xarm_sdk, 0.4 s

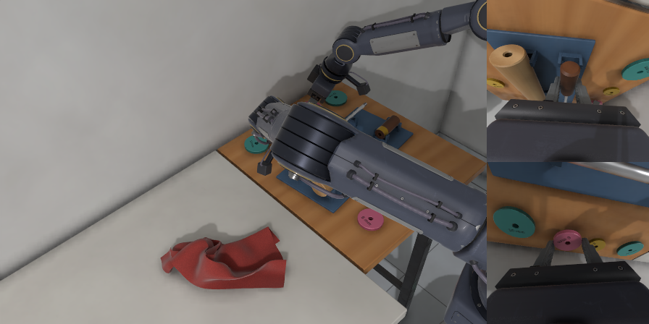R 733 -20 35, 37 18 -91, -42 91 1, 55. L 591 133 45, 7 -50 -86, 99 15 -1, 27. Base. Camera -13 706 869, 59 -39 -71, -61 -79 -7
right.set_servo_cartesian([733.4, -19.7, 35.0, 179.5, 23.9, -155.6])
right.set_gripper_position(422)
left.set_servo_cartesian([591.3, 133.2, 45.2, -179.6, 30.2, 99.0])
left.set_gripper_position(209)
base.move(0.0, 0.0, 0.0)

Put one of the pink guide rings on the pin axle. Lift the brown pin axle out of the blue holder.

right.set_servo_cartesian([709.9, -5.9, 72.0, 170.7, 20.4, -164.3])
right.set_gripper_position(347)
left.set_servo_cartesian([581.1, 163.4, 85.6, -189.7, 30.8, 93.4])
left.set_gripper_position(0)
base.move(0.2, 0.3, 0.0)
